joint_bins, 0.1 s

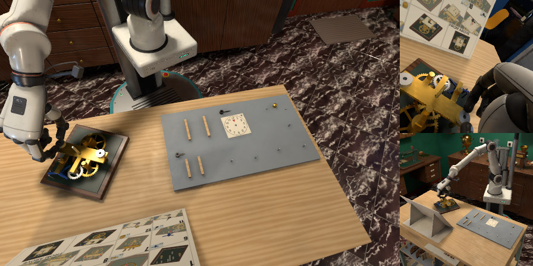R joints 56 9 115 12 23 -29, 422 -466 67, 1 0 -100, 67 -74 1, 6, tips 20 46 154, 28 84 157, 9 63 108, -14 57 97, -30 56 86. Torso joints 391. Base. Camera 870 -300 661, -38 30 -87, 55 83 5

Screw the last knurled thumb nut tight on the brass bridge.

128 128 128 128 128 128 15 127 123 129 127 132 129 128 128 128 128 128 128 128 128 128 128 128 128 128
